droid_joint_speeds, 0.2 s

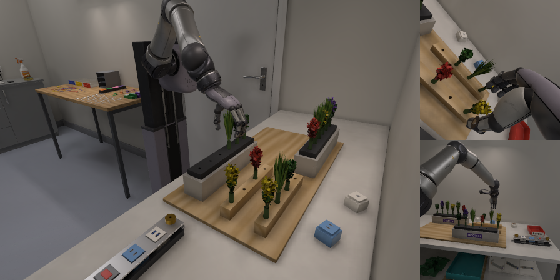R joints 137 11 -30 80 -125 35 113, 581 -367 227, -1 0 -100, 100 1 -1, 58, tips 12 4 104, 18 74 105, 3 74 105, -11 75 102. Torso joints 799. Base. Camera 899 -849 453, -57 71 -41, 79 61 -3

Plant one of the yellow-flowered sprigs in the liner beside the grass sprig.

[-0.79, 0.35, 0.06, -0.99, 0.08, 0.16, 0.07, 0.28, 0.000, 0.000, 0.000, 0.000, 0.000, 0.000, 0.000, 0.000, 0.000, 0.000, 0.000, 0.000, 0.000, 0.000, 0.000, 0.00]
